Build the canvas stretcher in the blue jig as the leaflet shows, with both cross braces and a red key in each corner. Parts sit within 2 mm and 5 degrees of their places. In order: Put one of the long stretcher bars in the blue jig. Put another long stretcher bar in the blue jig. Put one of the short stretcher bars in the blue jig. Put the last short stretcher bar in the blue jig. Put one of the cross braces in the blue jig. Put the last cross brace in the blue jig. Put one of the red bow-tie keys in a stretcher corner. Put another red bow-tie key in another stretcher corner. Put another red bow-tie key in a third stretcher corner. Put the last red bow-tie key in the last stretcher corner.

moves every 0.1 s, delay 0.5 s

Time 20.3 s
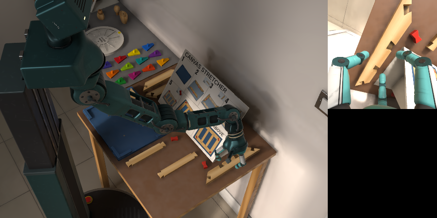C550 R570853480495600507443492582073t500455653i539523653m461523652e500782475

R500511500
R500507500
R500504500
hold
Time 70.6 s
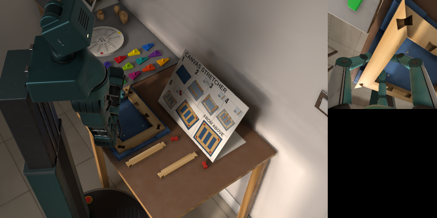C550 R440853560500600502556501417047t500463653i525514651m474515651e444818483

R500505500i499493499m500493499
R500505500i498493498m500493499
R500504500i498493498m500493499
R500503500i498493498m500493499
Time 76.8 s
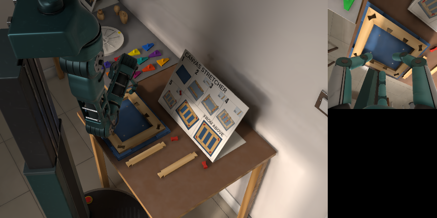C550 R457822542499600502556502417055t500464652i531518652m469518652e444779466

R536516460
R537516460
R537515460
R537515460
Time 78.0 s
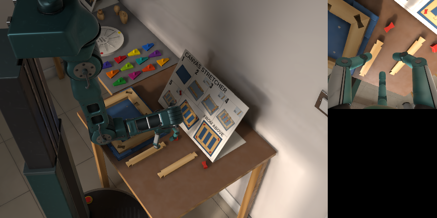C550 R501841493499600501556502417057t500463653i532518652m468519652e447779461

R503513497499500499500
hold
R500500500
hold
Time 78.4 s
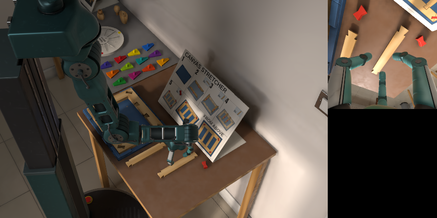C550 R514848478499600501556501417057t500463653i532518652m468519652e460778460

R500501500
R500507500
R499513501499499500500
R499515501
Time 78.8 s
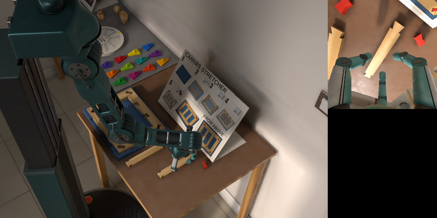C550 R517853475500600500557500418058t500463653i532518652m468519652e464777460

R500513501
R500509500
R500506500
R500504499
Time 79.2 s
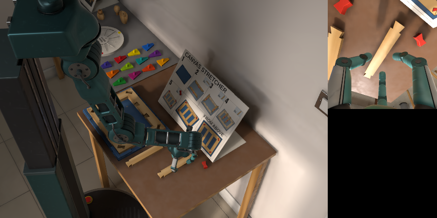C550 R517854475500600500557500418058t500463653i532518652m468519652e464777460

hold
R500503500
Ri501501500
Rt500505500i496498500m504498500
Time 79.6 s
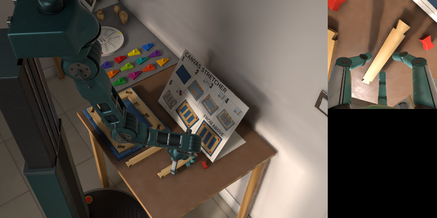C550 R516860475500600499557499418058t500463653i532518652m468519652e466776460

hold
hold
Rt500505500i496498500m504498500
Rt500505500i496498500m504498500
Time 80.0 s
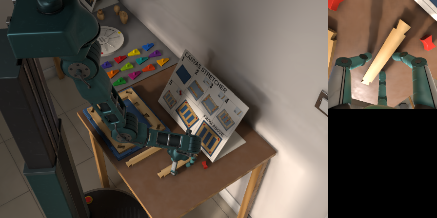C550 R516860475500600499557500418057t500463652i532518652m468519652e466776460

Rt500505500m504498500
Rt500506499i496498500m504498500
Ri496498500m504498500
Rt500506499i496498500m504498500
Rt500499500i501500500m504498500
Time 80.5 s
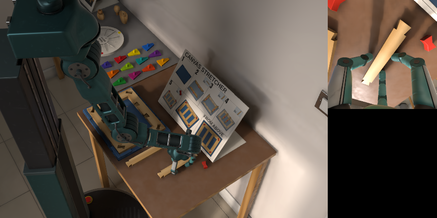C550 R516860476500600500557500418050t500466653i528516652m471517652e467776460

Rm504498500
Rm504498500
Rm504498500
Rt500502499i497498499m502499499
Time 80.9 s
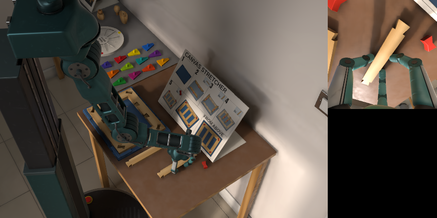C550 R516860476500600500557500418041t500469652i524514652m475514652e467776460

Rt500506499i493496498m506496498
Rt500510497i489494496m510494495
R500500500
R500496499i494496498m507496497
R500491500i496497498m505497498
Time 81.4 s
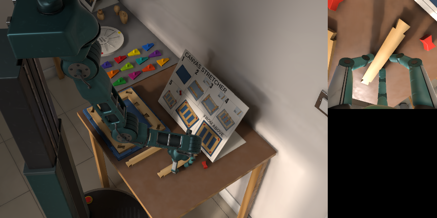C550 R517860475500600499557500418041t500468652i525514652m478513652e467776460

R500486500i497497499m504497499
R498481501i497497498m504496498
R496476503i497497498m504496498
R488478512i497496498m504495498
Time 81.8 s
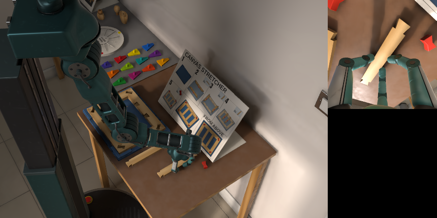C550 R516860475500600500557500418033t500469652i519511650m482511650e467776460

R475484524i498496499m503495498
R463491534i498496499m503495498
R459496538i498496499m503495498
R458499539i498495499m502494499
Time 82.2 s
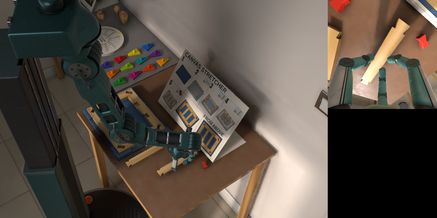C550 R516855475500600499557499418033t500469652i519511651m482511651e464777460

R458501538i498495499m502494499
R459501538i498495499m502494499
R460501538i499495499m502494498
R459500539t500510497i499495499m502493498
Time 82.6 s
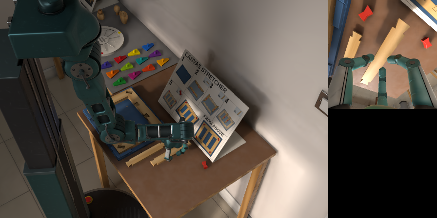C550 R508848484500600499557499418033t500469652i519511650m482511651e453779461

R458500539i499495499m502493498
R459501538i499494499m501493498
R462502536i499494498m501493498
R469505531i500494498m501493498
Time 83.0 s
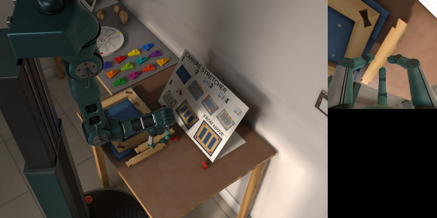C550 R490848499500600498557498418033t500469652i519511651m482511651e441780459

R479511522i500494499m501493499
R489511512i500494499m501493499
R496507505i500494499m501494498
Ri500494499m501493498
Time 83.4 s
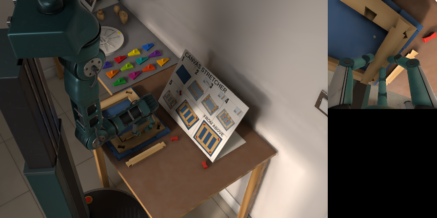C550 R474848515500600498557498418033t500469652i519511651m482511651e437779455

R500500500i500494499m501493498
R500500500501500500500i500494499m501493499
Ri500494499m501494499
Ri500494499m501493499
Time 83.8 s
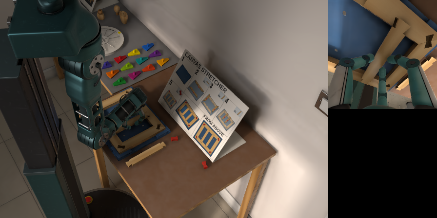C550 R464851524500600498557498418033t500469652i519511651m481511651e439779456

Rt500511496i500494499m501493498
R501501500501499501500i500494499m501493498
R501502500i500494499m501493498
R501503501t500510497i500494499m501493499
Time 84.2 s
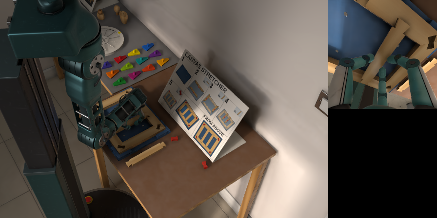C550 R464852525500600499557499418033t500469652i519511651m482511651e439779456

R500503501i500494499m501493499
Ri500494499m501493498
R500501500i500494499m501493498
R500501499i500494499m501493498
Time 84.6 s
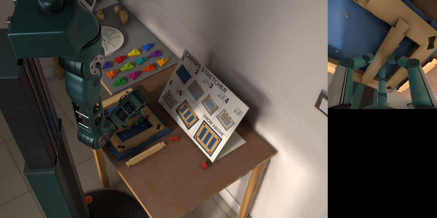C550 R464852525500600500558500418033t500469652i519511651m482511651e439779456

R501501499i500494499m501494498
R501501499i500494499m501494499
R501501500i500494499m501494499
R500502500i500494499m501494499
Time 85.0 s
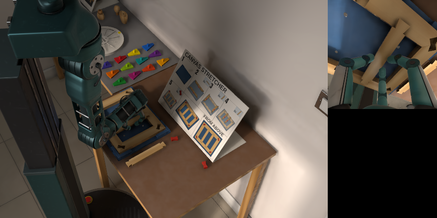C550 R464853525499600501558501418033t500469652i519511651m482511651e440779457

R500502500i500494499m501493498
R500503500i500494499m501493498
R500504500i500494499m501494498
R500504500i500494499m501494499
